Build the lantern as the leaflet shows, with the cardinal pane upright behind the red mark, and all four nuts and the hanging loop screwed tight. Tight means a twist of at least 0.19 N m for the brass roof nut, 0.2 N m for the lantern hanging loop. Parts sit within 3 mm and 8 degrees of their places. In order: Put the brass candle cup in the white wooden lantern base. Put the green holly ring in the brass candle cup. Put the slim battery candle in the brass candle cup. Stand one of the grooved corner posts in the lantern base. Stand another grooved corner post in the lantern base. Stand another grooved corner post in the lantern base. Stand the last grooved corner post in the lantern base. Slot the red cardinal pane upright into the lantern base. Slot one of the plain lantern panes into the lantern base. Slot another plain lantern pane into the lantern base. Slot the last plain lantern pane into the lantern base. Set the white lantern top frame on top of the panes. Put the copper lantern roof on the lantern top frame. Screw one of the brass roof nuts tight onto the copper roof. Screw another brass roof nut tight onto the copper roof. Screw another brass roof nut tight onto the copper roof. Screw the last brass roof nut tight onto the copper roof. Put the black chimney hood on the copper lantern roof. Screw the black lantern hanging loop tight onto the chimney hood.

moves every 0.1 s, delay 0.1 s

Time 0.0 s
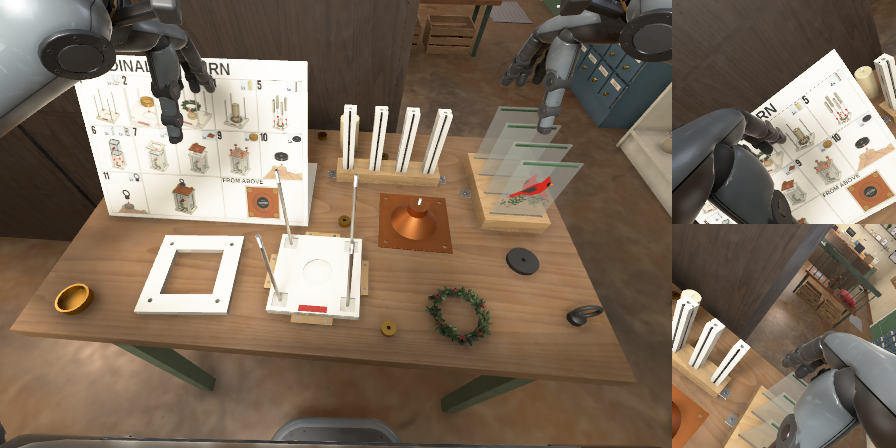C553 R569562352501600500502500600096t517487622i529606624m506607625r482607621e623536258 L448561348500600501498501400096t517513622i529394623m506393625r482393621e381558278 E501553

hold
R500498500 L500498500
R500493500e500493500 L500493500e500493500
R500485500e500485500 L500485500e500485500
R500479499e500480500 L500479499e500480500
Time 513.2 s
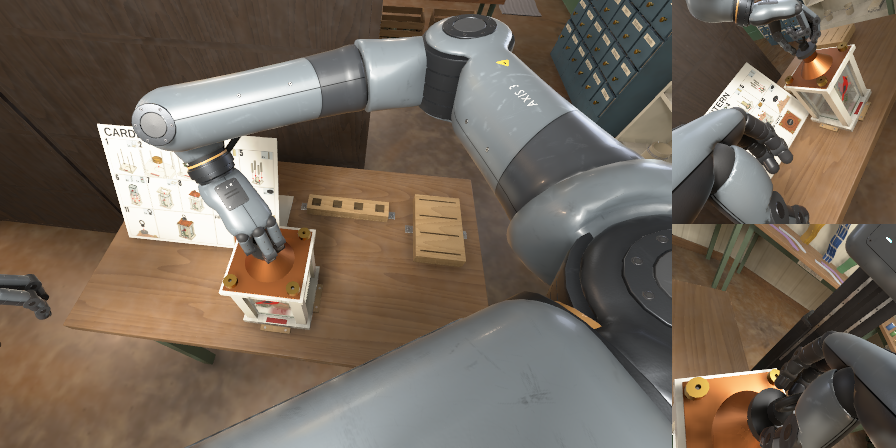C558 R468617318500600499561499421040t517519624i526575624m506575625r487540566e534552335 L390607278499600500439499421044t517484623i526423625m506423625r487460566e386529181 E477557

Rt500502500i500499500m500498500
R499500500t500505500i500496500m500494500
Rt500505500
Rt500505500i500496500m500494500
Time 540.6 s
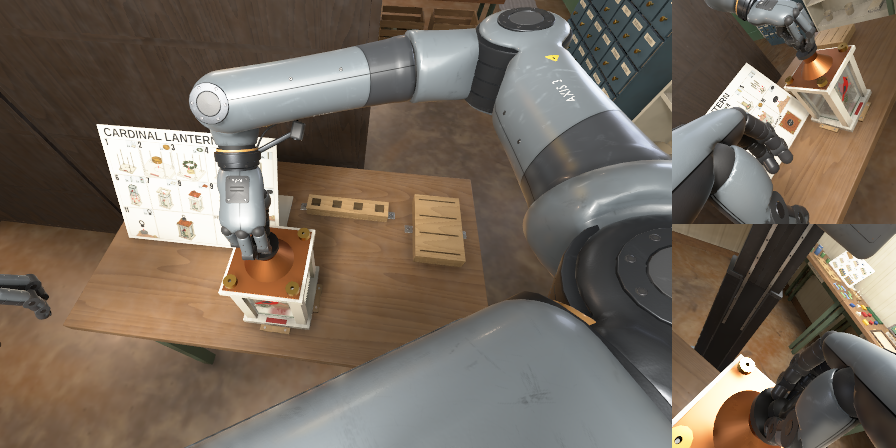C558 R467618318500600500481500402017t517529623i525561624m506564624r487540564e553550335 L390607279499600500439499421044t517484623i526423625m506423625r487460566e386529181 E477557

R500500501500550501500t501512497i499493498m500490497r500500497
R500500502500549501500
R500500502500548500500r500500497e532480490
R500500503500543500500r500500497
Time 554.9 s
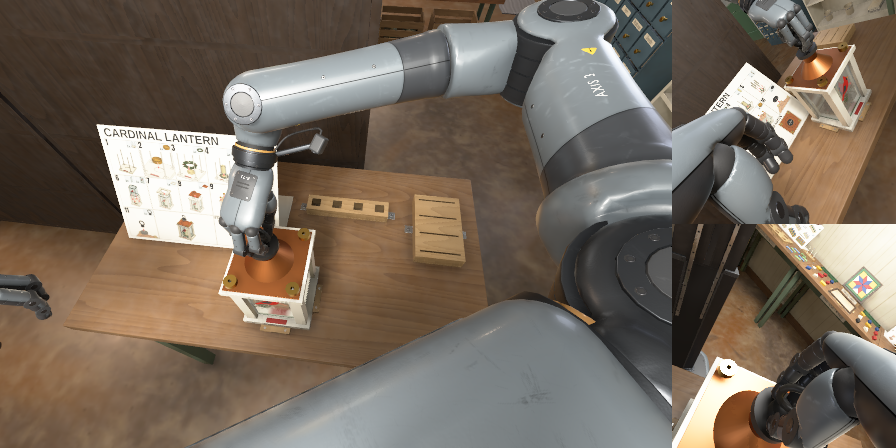C558 R468618318499600498464498407015t516531623i525562624m506564625r487540559e558548334 L390607278499600500439499421044t517484623i526423625m506423625r487460566e386529181 E477557

R499498500500515500500e511492498
R499498500500528500500
R499499501501539500500
R499498501500534501500m500479489r500502499
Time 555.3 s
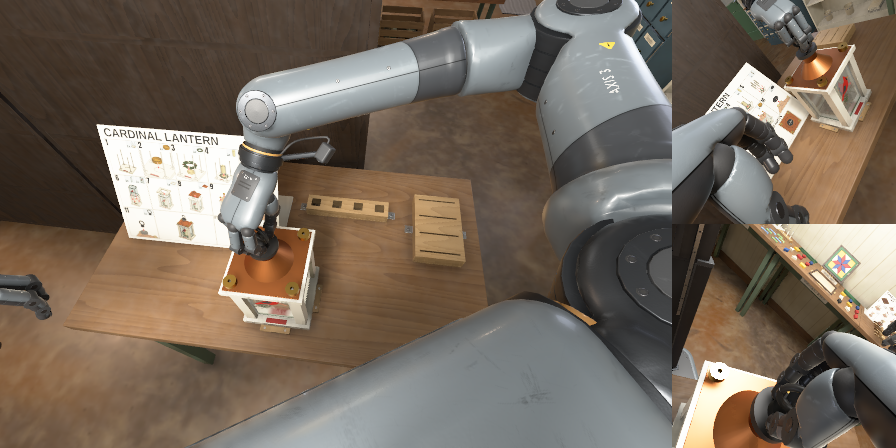C558 R468618318499600499437499422014t517532623i525562624m506564625r487541557e566544332 L390607278499600500439499421044t517484623i526423625m506423625r487460566e386529181 E477557

R499498501500521501500
R499499502500510501500
hold
hold
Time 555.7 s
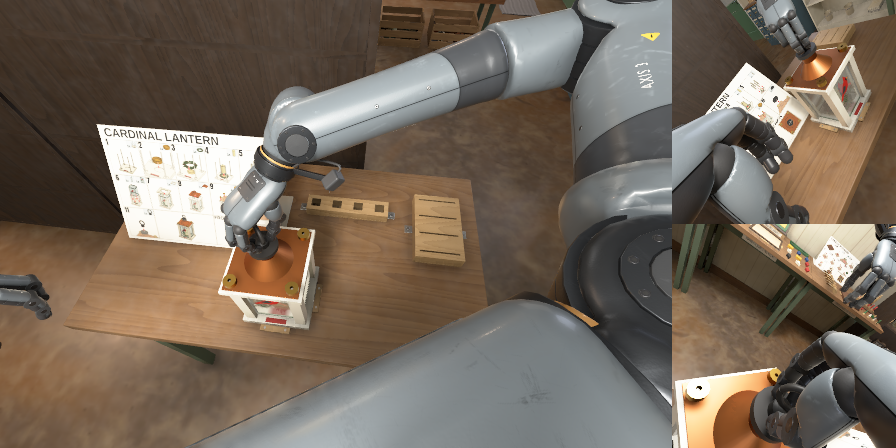C558 R467618318498600499418498443014t517532623i525562624m506563625r486543556e570542331 L390607278499600500439499421044t517484623i526423625m506423625r487460566e386529181 E477557

hold
R499498502501507500500e501492499
R499499502501515500500
R500499503501523500500
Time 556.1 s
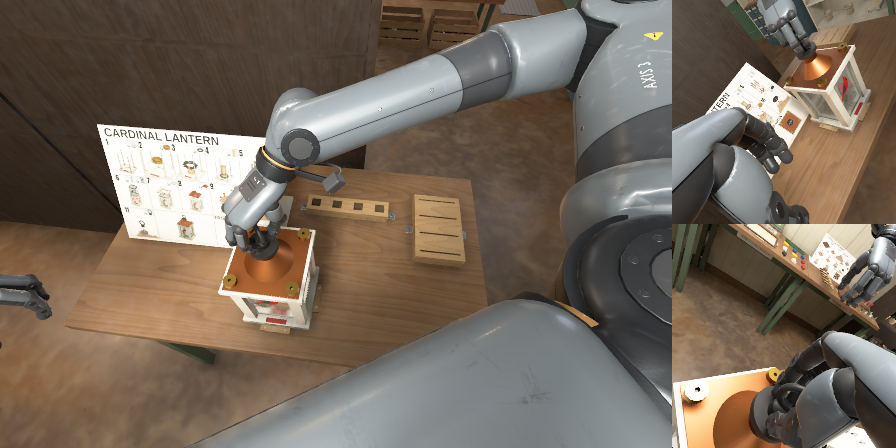C558 R467618318498600500414498449015t517532623i525562624m506563625r486543556e571540331 L390607279499600500439499421044t517484623i526423625m506423625r487460566e386529181 E477557

R500499502500530500500
R499499501500531500500e517514494
R500499500500525501500t504535483
R500498502500517501500t504533485i499484494m500480490
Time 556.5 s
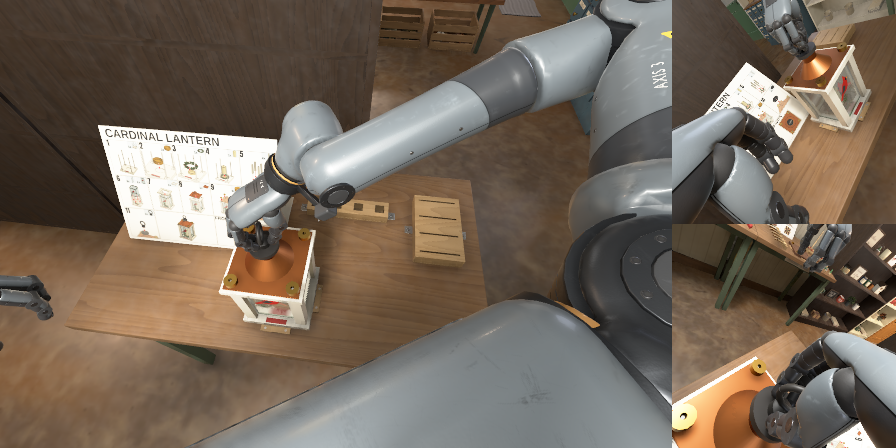C558 R467618318499600500401499488014t517532623i525562624m506563625r486543556e577544328 L390607278499600500439500421044t517484623i526423625m506423625r487460566e386529181 E477557

R500498502501509501500t504535483i499482493m500478489
hold
hold
R500499502500506500500t505535483m500478488
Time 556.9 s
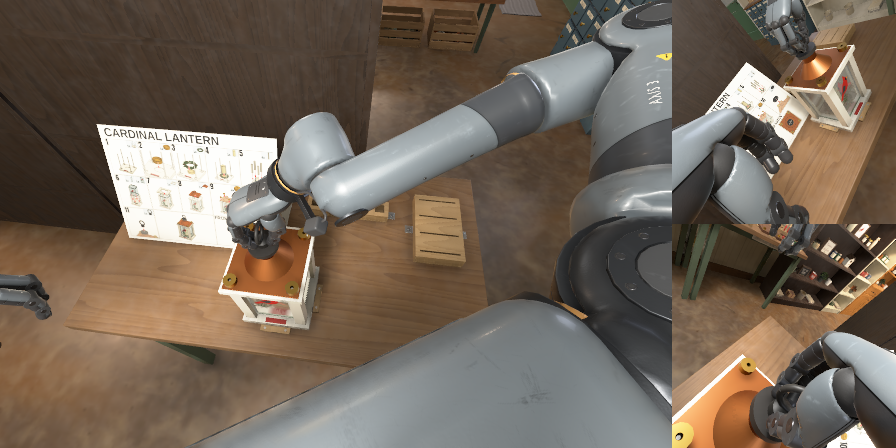C558 R467618318498600501400498499014t516532623i525561624m506564625r486543556e578546328 L390607278499600500439499421044t517484623i526423625m506423625r487460566e386529181 E477557

R500499502500515500500
R500499502500529499500
R500499502500539500500t505533485i499484494m500479489
R500498502501534501500t504526489i499487495m500482491
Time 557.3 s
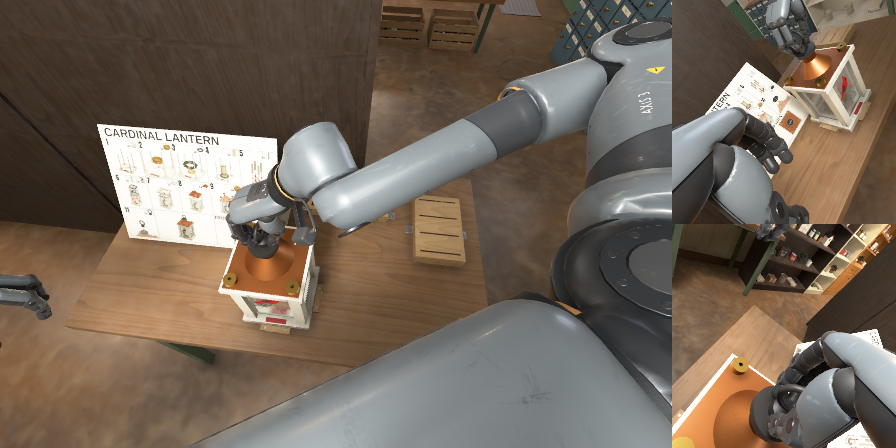C558 R467618318499600500405499530014t516532623i525561624m506564625r486543556e578555327 L390607278499600500439499421044t517484623i526423625m506423625r487460566e386529181 E477557

R501498502501522501500t505530487i499485495m500480490
R501499501501511500500t504527489i499487495m500482491
R501499501t505531487i499486495m500480490
Rt506534484i499484493m500479488
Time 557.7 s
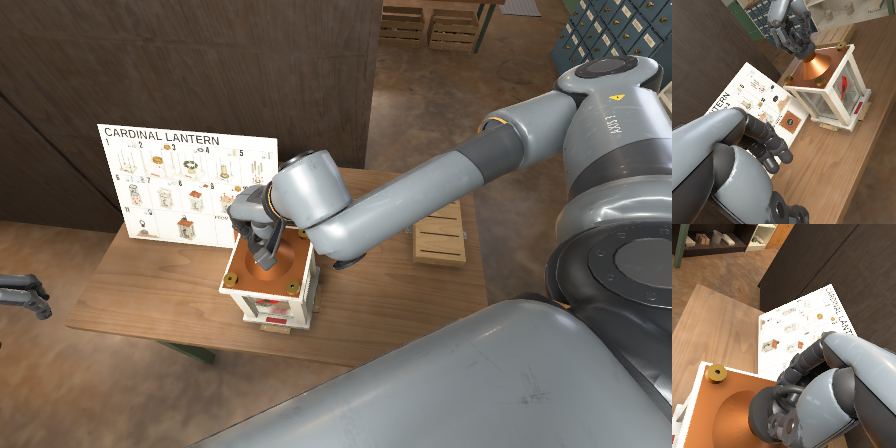C558 R467618319499600501417498556015t516531623i525561624m506564625r486543556e576559328 L390607278499600500439500421044t517484623i526423625m506423625r487460566e386529181 E477557

Rt507536483i499483493m500478488
R501499501500501500500
R501498501500506500500
R501498501500514500500
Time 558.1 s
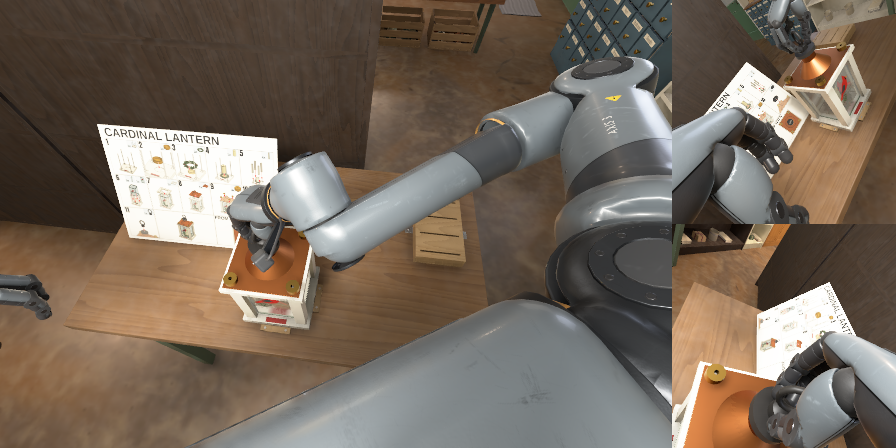C558 R467618319499600501418498558014t515531623i525561624m506564625r486543556e575560328 L390607278499600500439499421044t517484623i526423625m506423625r487460566e386529181 E477557

R501499501500528500500
R501499501500539500500e465521507
R502498501500534499500
R502498501501522499500
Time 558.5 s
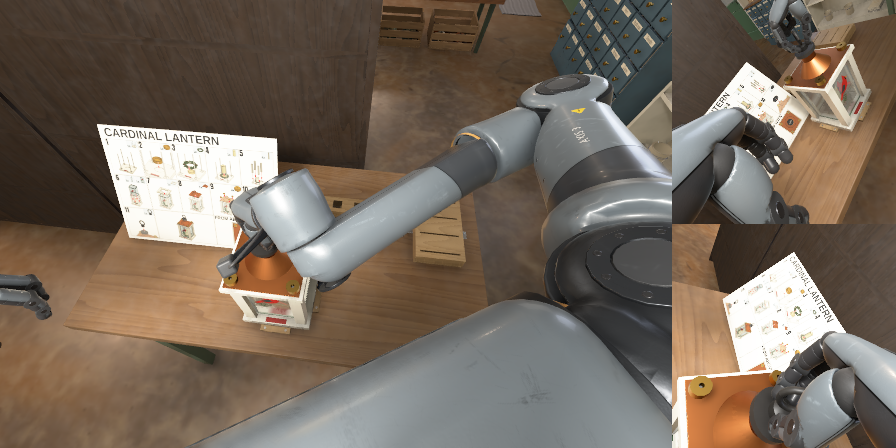C558 R467618319499600501450499587014t513531623i525560624m506564625r486543556e564568330 L390607278499600500439499421044t517484623i526423625m506423625r487460566e387529181 E477557

R502499501501511500500
R503499501t512536482i499486494m500477487
hold
hold
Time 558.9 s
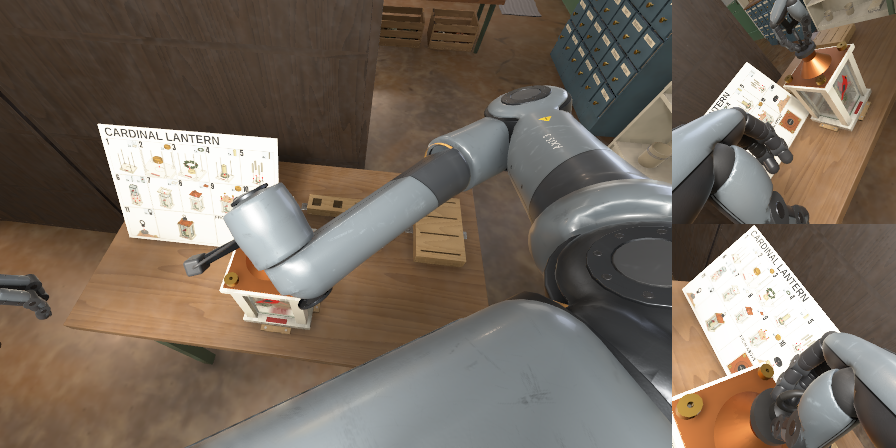C558 R467617319499600502463498593014t512531623i525559623m506564625r486543556e561570330 L390607278499600500439500421044t517484623i526423625m506423625r487460566e387529181 E477557

R502499502500501499500
Rt510528489i499489496m500482491
R503499501500500500500t503510498i500496499m500494498
R503498500500499500500t499500500i500501500m500501500
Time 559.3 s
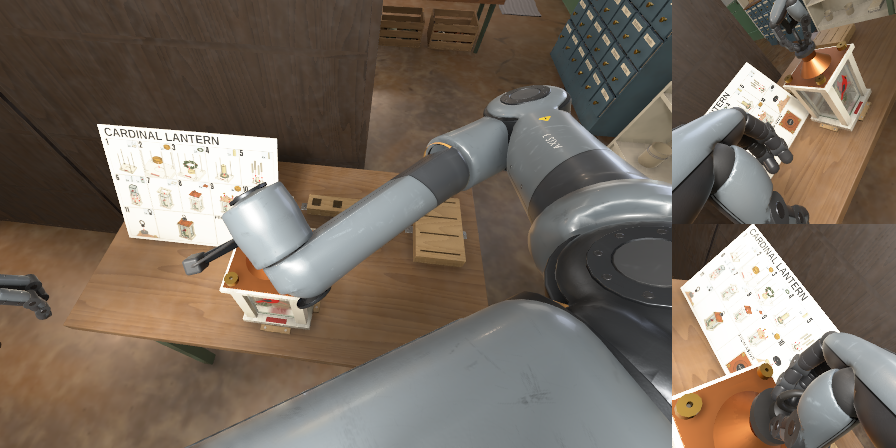C558 R467617319499600501463499593014t513531623i525559623m506564625r486543556e561570330 L390607278499600500439500421044t517484623i526423625m506423625r487460566e387529181 E477557

R503498501500497500500t499499500i500501500m500501500
R503498501500494500500t499499499i500502500m500502500
R502500500500483499500i500502500m500504500
R501501499500472499500t500494500i501507500m500506500r500499502e526482497
